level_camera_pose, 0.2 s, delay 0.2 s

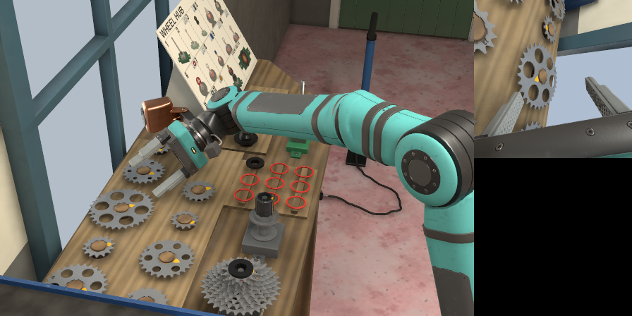R -185 827 1124, -77 44 -47, -37 -90 -23, 93. Base. Camera 896, 0 57 82, 100 0 0
R454707531423544453463410477093 B500500500

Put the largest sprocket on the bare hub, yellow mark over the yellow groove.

R453709531
